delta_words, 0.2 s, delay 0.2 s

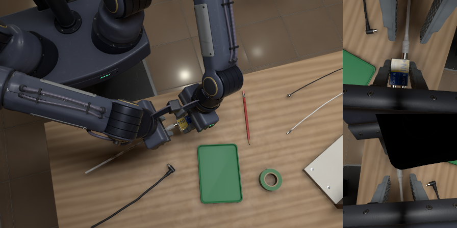R -27 788 199, 34 93 17, 45 0 -89, 36. L 27 819 218, -35 92 -18, -45 0 89, 34. Camera 913, -1 96 29, 100 1 0

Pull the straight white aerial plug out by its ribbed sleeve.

R right 8 down 25 away 5 tipaway 0 L right 0 tipaway 0 close 34
